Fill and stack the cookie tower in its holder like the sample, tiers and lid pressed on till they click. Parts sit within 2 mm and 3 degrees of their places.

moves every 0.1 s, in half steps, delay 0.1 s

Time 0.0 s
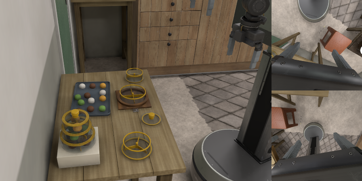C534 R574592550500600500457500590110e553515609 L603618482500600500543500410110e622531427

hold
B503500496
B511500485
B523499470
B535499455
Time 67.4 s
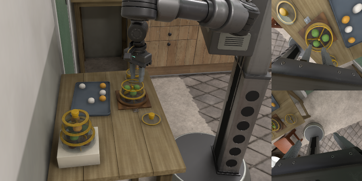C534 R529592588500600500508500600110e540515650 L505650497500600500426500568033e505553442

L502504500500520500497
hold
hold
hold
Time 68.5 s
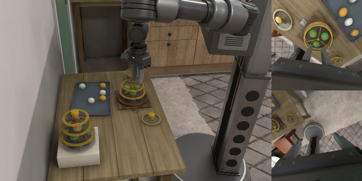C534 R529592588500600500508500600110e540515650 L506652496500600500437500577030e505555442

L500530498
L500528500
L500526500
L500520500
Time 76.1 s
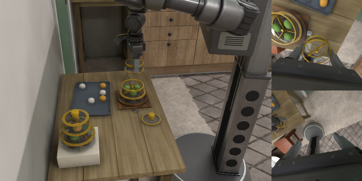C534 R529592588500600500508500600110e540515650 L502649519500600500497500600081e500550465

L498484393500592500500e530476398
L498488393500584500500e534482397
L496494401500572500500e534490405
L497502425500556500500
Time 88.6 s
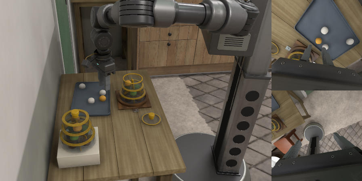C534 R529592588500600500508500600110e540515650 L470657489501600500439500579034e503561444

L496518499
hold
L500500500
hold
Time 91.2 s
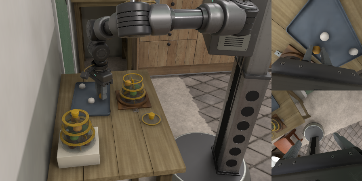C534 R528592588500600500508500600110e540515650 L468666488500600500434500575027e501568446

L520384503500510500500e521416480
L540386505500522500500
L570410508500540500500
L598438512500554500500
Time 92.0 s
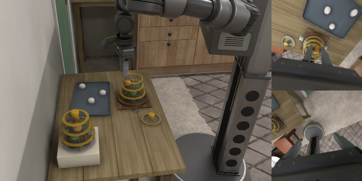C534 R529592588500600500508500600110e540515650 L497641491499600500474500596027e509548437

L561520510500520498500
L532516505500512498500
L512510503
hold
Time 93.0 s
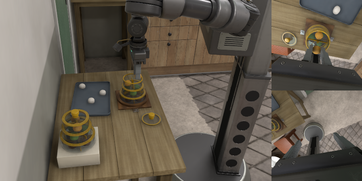C534 R529592588500600500508500600110e540515650 L505644493500600500483500599027e508549438

hold
hold
L500506500
L500514500
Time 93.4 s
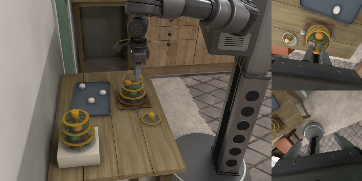C534 R529592588500600500508500600110e540515650 L505644493500600500484500599027e509549437

L500526500
L500532500
L500532500
L500524500
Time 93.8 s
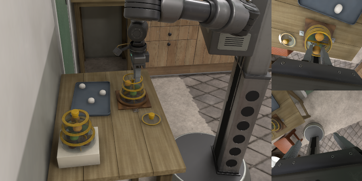C534 R529592588500600500508500600110e540515650 L505649493500600500484500599027e507553438

L500514500
L500508500500500500503
hold
hold
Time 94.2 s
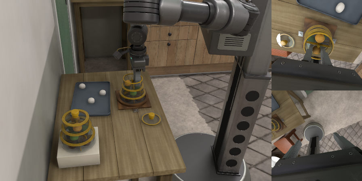C534 R529592588500600500508500600110e540515650 L505652493500600500484500599030e506556438

hold
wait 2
L500488500
L500478500
L500470500
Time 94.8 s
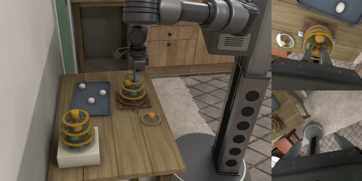C534 R529592588500600500508500600110e540515650 L505651493500600500484500599030e507555438

L502466500
L500460500
L503456495500500500505
L515470469e526474467
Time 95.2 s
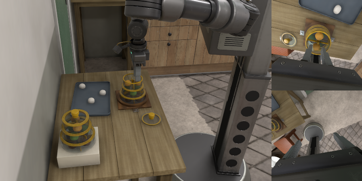C534 R529592588500600500508500600110e540515650 L505645493500600500484500599030e508551437

L528486439500502500500e539488439
L539508410500504500500e551508411
L547520394500504500500e563526395
L548534388500504500500e572540393
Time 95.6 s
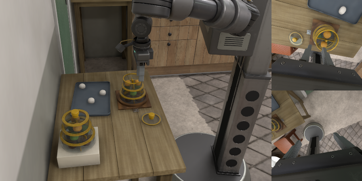C534 R529592588500600500508500600110e540515650 L510642480500600500486500599035e518550422

L549546392500504500500e576550401
L541566413500504500500
L531578435500504500500
L517574463
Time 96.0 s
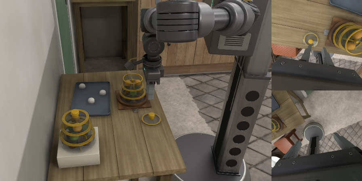C534 R529592588500600500508500600110e540515650 L518650463500600501488499599035e529557408

L506558481
L501532496
hold
hold
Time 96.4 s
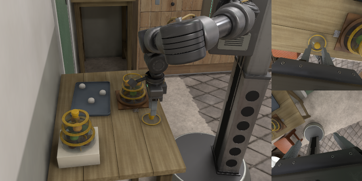C534 R529592588500600500508500600110e540515650 L520662457500600501489499599035e532566404

hold
L500500500
hold
hold
hold
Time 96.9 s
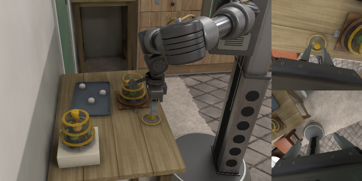C534 R529592588500600500508500600110e540515650 L521662458500600500489500599035e531567404

hold
L498510502
L495522503
L496532501
L498534502500500500497
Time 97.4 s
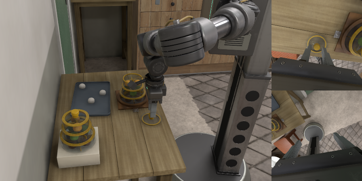C534 R529592588500600500508500600110e540515650 L520665458500600500489500599035e531568404

L500528500
L500520500
L500510500500500500497
hold
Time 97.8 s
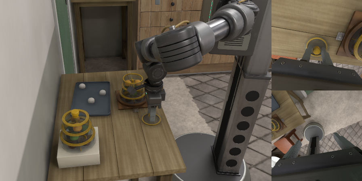C534 R529592588500600500508500600110e540515650 L520670458500600500489500599029e530571405

L500500500500500500497
hold
L500500500500500500497
hold
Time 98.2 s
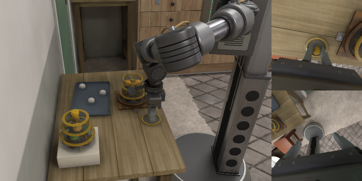C534 R529592588500600500508500600110e540515650 L520670458500600500489500599023e529572405

L500500500500500500497
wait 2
L500482500
L500460500e504468499
L499424504
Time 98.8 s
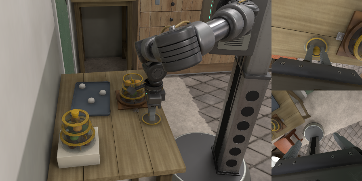C534 R529592588500600500508500600110e540515650 L520668458500600500489500599023e530571405

L495400511
L485388529
L474394551
L460418575e449424570
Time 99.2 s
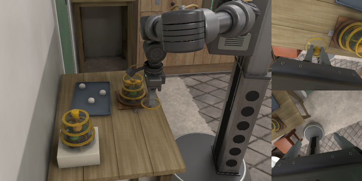C534 R529592588500600500508500600110e540515650 L518650461499600501489499599023e531560405

L448442593
L439466605
L440480607
L448492595
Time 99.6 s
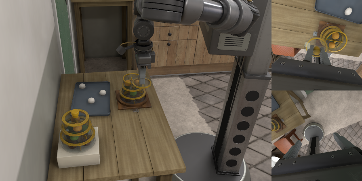C534 R529592588500600500508500600110e540515650 L508639479500600500489500599023e520548421

L460498575
L476504544
L489506520
L497506503
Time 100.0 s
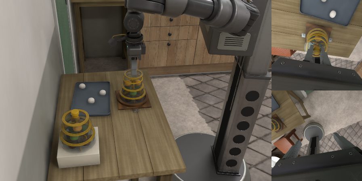C534 R529592588500600500508500600110e540515650 L501639492500600500489500599023e510547436

hold
L500500500
hold
hold
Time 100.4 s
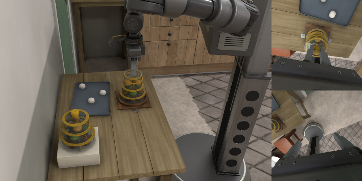C534 R529592588500600500508500600110e540515650 L501640492500600500489500599023e510547436

hold
hold
L500510500
L500518502
L500522502
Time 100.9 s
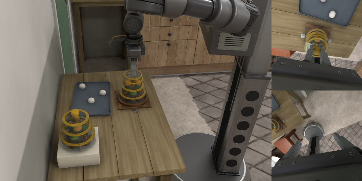C534 R529592588500600500508500600110e540515650 L501641492500600500489500599023e510548436

L498518502
L500516500
L500514500
L500516500
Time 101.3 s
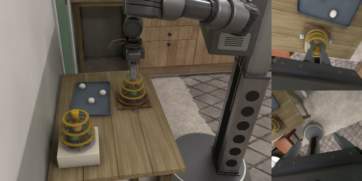C534 R529592588500600500508500600110e540515650 L501644492500600500489500599023e508550437

L500520500e495510505
L500526498e495512505
L500530498
L500532498
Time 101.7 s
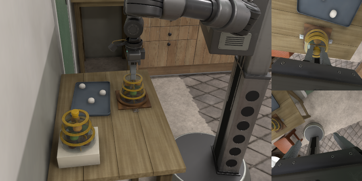C534 R529592588499600500508500600110e540515650 L501645493499600500489500599023e508550437

hold
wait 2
L500518498
L500510498
L500504498
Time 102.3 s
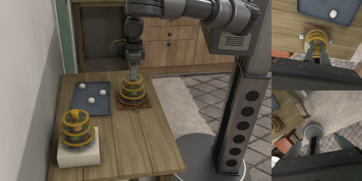C534 R529592588500600500508500600110e540515650 L501645493499600500489500599023e508550437

L500500498
hold
L500500500500500500513
hold
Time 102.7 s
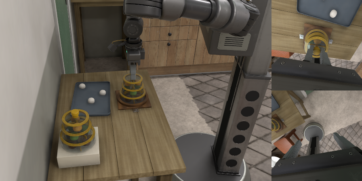C534 R529592588500600500508500600110e540515650 L501645492500600500489500599023e508550437

hold
hold
L500498498
L500484498
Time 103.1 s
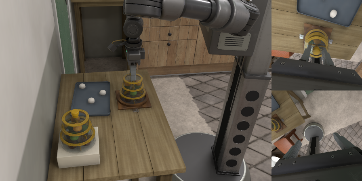C534 R529592588500600500508500600110e540515650 L501645493500600500489500599036e508550437

L502466500
L505450505
L513444515500500500540
L532446540500500500540
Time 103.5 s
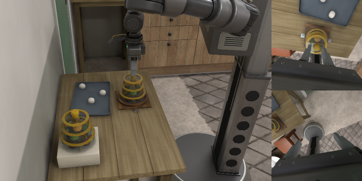C534 R529592588500600500508500600110e540515650 L501638493500600500489500599036e510547437

L553450565498500500540e492448562
L567456583498500500540e489444584
L568460587
L561474575
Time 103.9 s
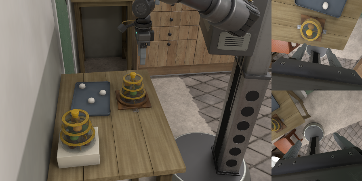C534 R529592588500600500508500600110e540515650 L511628505499600500489500599076e509537446

L545486555
L524496528
L509502512
hold
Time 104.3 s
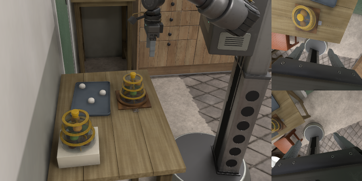C534 R529592588500600500508500600110e540515650 L519626515499600499489501599080e508532459

hold
hold
hold
hold
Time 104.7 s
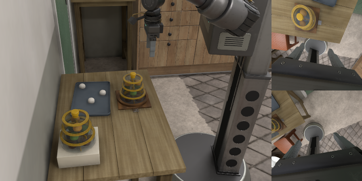C534 R529592588500600500508500600110e540515650 L519626515500600500489500599080e508533460

hold
hold
hold
hold
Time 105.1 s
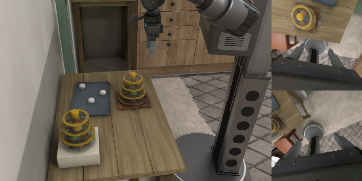C534 R529592588500600500508500600110e540515650 L519626515500600500489500599080e508533460

done
